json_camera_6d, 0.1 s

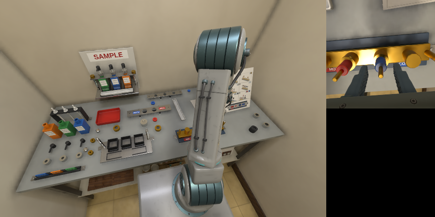R 282 86 763, 0 66 75, 98 -16 14, 44. Base. Head -12 49. Camera 736, 0 -66 -75
{"arm": {"position": [0.282, 0.086, 0.763], "rotation": [-0.208, -0.736, 0.644, 0.978, -0.158, 0.136], "gripper": 0.044}, "base": [0.000, 0.000, 0.000], "head": [-0.205, 0.850]}

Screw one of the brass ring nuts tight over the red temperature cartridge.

{"arm": {"position": [0.278, 0.067, 0.742], "rotation": [-0.207, -0.736, 0.645, 0.978, -0.156, 0.136], "gripper": 0.044}, "base": [0.000, 0.000, 0.000], "head": [-0.206, 0.850]}
